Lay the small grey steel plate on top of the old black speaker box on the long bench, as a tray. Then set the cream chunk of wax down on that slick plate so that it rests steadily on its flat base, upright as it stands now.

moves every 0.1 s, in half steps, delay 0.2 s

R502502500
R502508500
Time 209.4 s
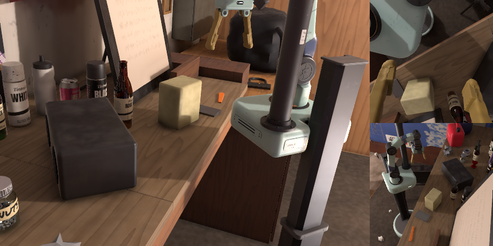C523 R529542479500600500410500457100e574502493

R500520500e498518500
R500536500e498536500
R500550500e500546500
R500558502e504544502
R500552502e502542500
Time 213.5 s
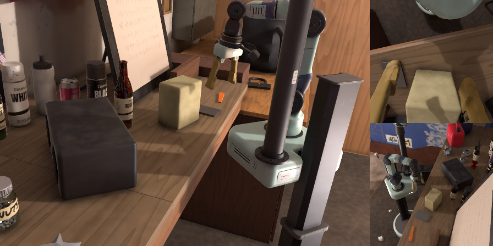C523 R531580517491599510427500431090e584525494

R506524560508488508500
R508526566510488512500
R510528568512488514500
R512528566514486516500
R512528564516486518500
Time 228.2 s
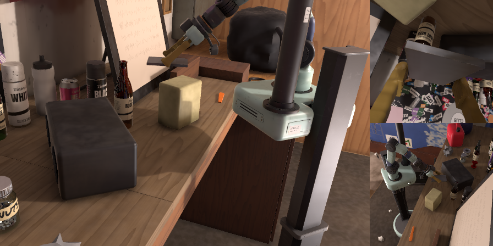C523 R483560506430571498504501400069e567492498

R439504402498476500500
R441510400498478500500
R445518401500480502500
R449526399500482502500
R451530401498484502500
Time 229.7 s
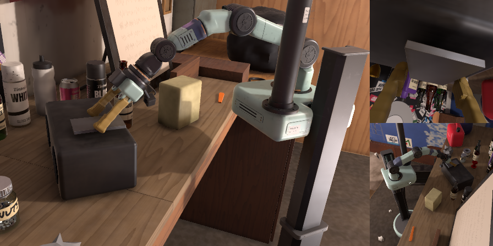C523 R448584441435571472540500408069e532526476

R506510498
R508506502500498500500
hold
hold
hold
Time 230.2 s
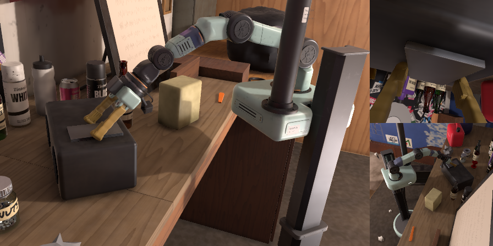C523 R448586440435570471540500408069e531528476

hold
R500500500500500500500
hold
hold
hold
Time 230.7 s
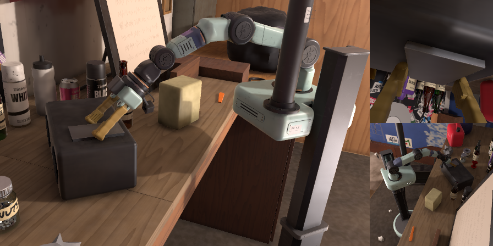C523 R448586440435570471540500408069e531529475

R502500502
hold
hold
hold
hold
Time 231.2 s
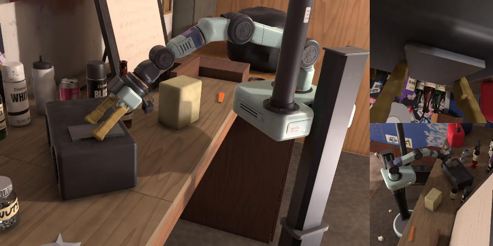C523 R448586440435570471540500408069e531529475

R502502500500500500521
hold
hold
hold
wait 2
R500500502500500500510
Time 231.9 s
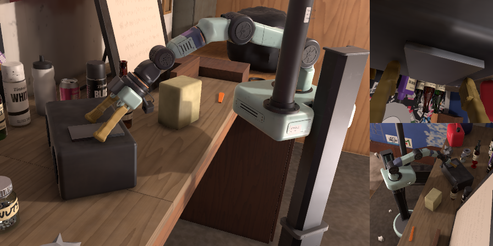C523 R448586440435570471540500408090e531529475

R500496502
R502488506
R508472514502498498500
R515458526502496498500
R521452543502494498500
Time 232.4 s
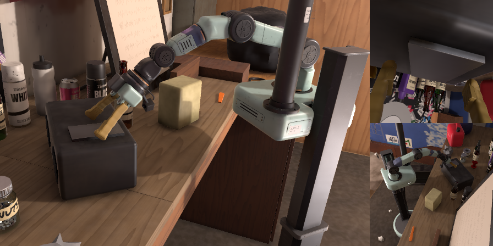C523 R448584441435571471540500409100e531528476

R528454559502492496500
R532460569502488496500
R536468573502488496500
R538478575502488498500
R538484577502486498500
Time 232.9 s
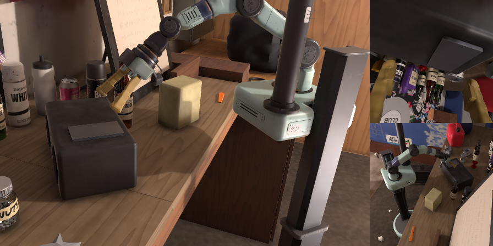C523 R455572454439573468547500412100e536514484

R540490583500486498500
R544494589500486500500
R551498595500484502500
R555502601498482502500
R557508602496484502500
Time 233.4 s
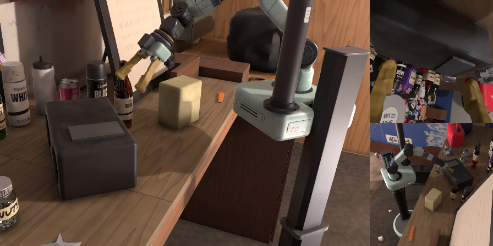C523 R465568476444573461558500418100e543504496

R559514600496484504500
R559518600496484504500
R557520600496484504500
R557520598496486504500
R559522598494486504500
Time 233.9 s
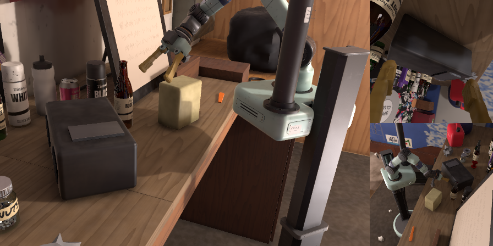C523 R480570502447568450569500428100e549502510

R557522594494486504500
R552524589494486504500
R544524573496488502500
R534524555498492502500
R521520535
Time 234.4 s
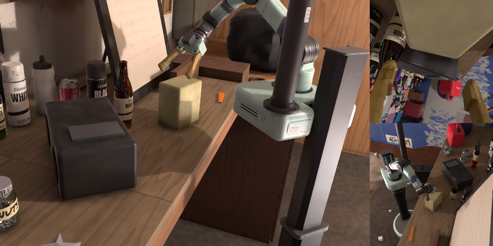C523 R494574526451563439578500437100e551511527

R513518520500498500500
hold
hold
hold
R500510502
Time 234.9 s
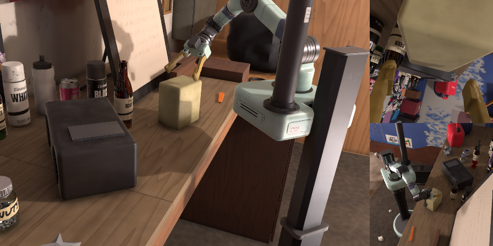C523 R498578533452562437580500440100e552517534

R500520504
R500528504
R500530502500498500500
R502524500
R502514500500500500500
R500508500
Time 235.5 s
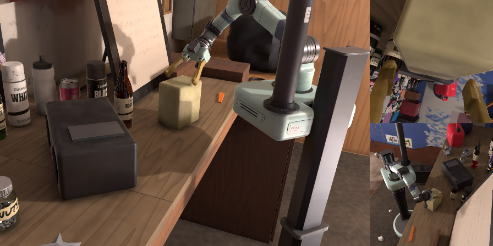C523 R498582533453562437580500440100e551520535

R500504500
hold
R500502500500500500477
hold
hold
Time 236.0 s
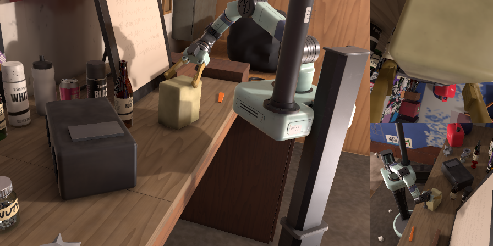C523 R498584533453562437580500440100e551521536

hold
hold
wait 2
R500496500
R500490500
R502478500
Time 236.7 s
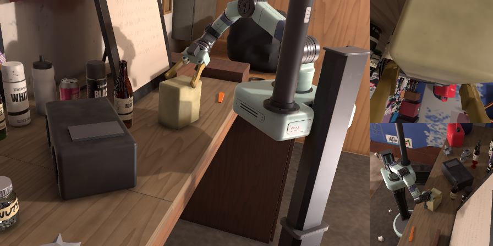C523 R498584533453562437580500440091e551521536

R504468500
R506466500
R506466500
R506478500
R504490500
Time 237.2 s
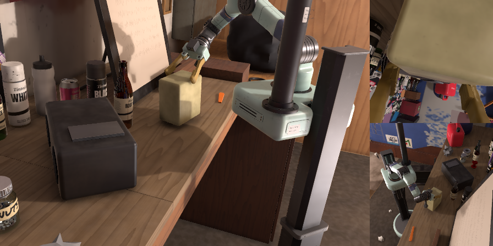C523 R498580533453562437580500440091e552519535

hold
hold
hold
hold
R508496498
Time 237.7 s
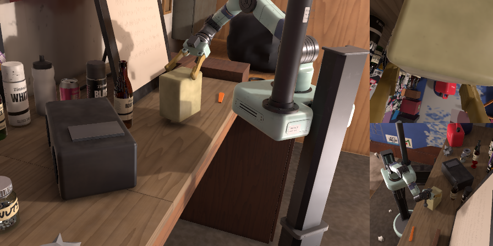C523 R498577534453561437580500440091e552517534

R508494498
hold
hold
hold
R502494494
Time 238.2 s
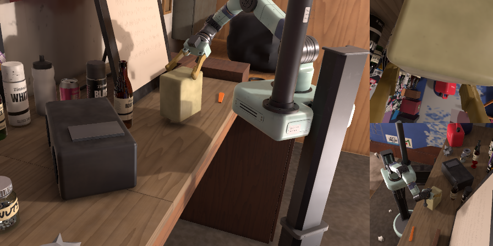C523 R498577533453561437580500440091e552517534

R500488488500502500500
R493480476500504500500
R487470464500506500500
R479462451500506500500
R472452439500508502500
R468444427500510502500
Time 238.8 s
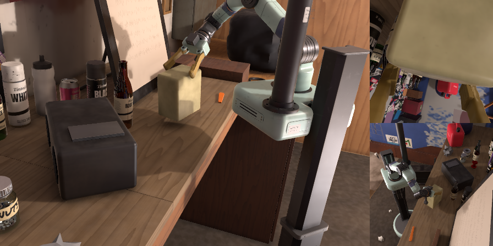C523 R496574529451562438578500438091e552513530

R464438419498512500500
R462434413498512500500
R460434413498512502500
R458436411498514502500
R458438411498514502500
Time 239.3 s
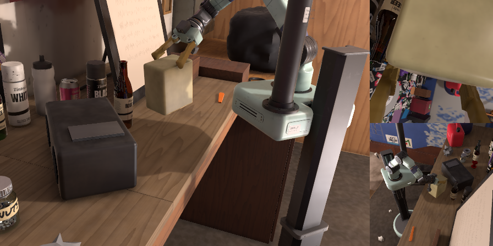C523 R486560510445562444572500430091e554501515

R455442409498514502500
R455446407500514504500
R453450407500516504500
R451454407498514502500
R454462411498514502500
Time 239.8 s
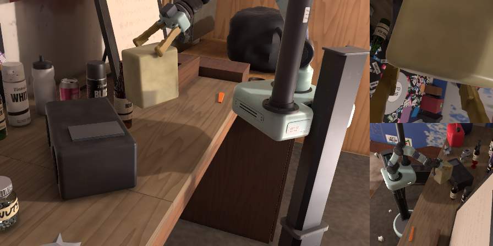C523 R473546486438561451562500421091e557495502

R456468417498514504500
R460478421498512504500
R462486425498510502500
R464496429498510502500
R466504431498512504500
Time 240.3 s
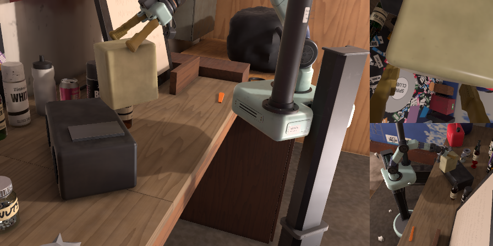C523 R460539462431560459551500414090e551498492

R470512437498510504500
R475518447498508504500
R481522461500506502500
R489522472500506502500
R500516488
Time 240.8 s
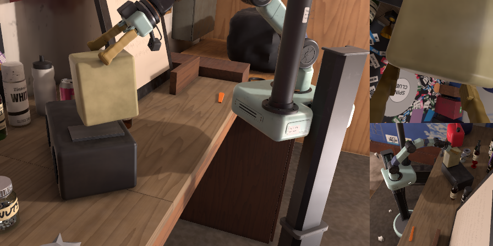C523 R450543444428560465543500410090e542508482

R510510498
R518506507
R522504511
R520502509
hold
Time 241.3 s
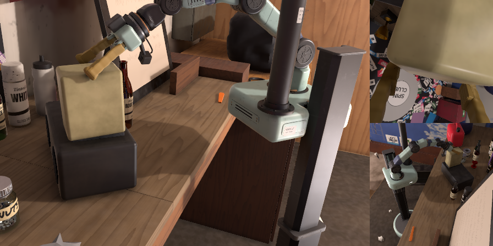C523 R445549438426559467541500409090e540510479

hold
hold
hold
hold
R510502506
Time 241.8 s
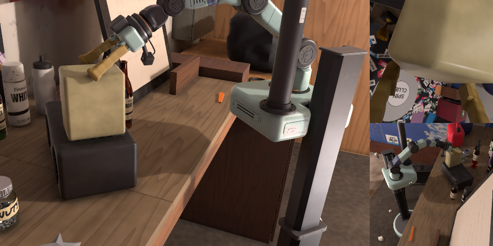C523 R446549439426559467541500409090e540511479

R508510504500502502510
hold
hold
R506510504
hold
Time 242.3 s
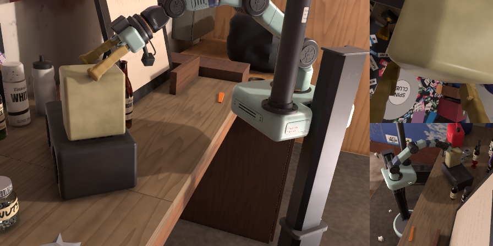C523 R447549439425558468540500408090e539512478

hold
hold
R502500500
R510492504
R520482509
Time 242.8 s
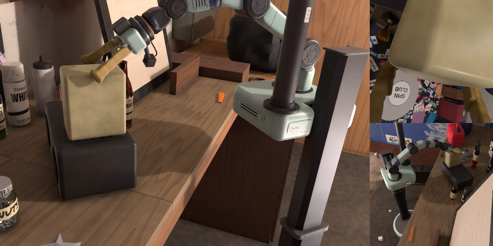C523 R447550439426559468540500408100e538514478

R528476513
R536472517
R543470519
R549468521
R553470523
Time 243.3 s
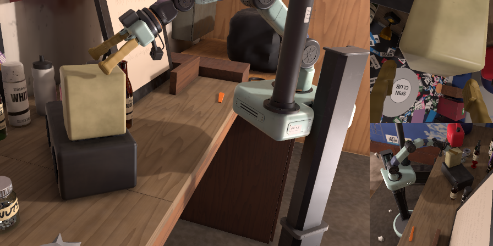C523 R452545441425558468540501408100e543507480

R551476523
R543482519
R528488513
R516494508
hold
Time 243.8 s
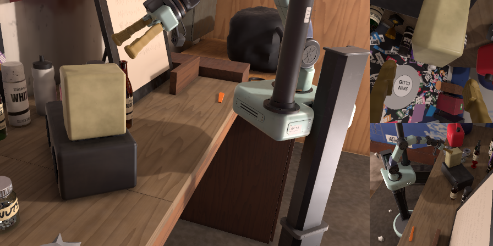C523 R465538447425558468540501408100e555497485

hold
hold
hold
hold
hold
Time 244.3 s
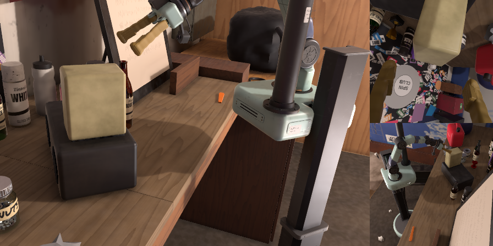C523 R467537448426559468540501408100e557496486

R500502502
R498502504
hold
hold
hold
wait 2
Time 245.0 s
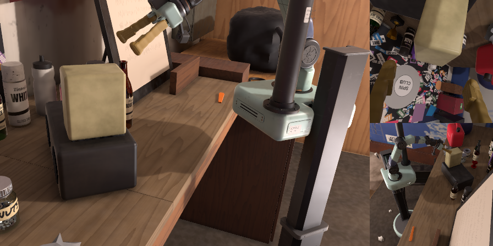C523 R466537448426559468540500408100e557496486

hold
hold
hold
hold
hold
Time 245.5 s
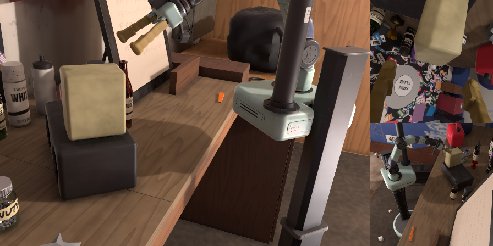C523 R466537448426559468540501408100e557496486

hold
hold
hold
hold
hold
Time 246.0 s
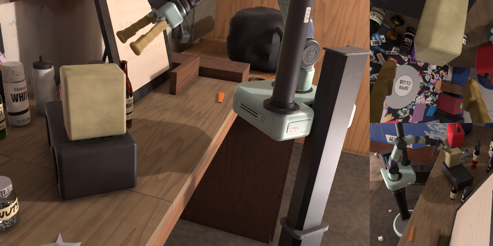C523 R466537448426559468540501408100e557496486

done
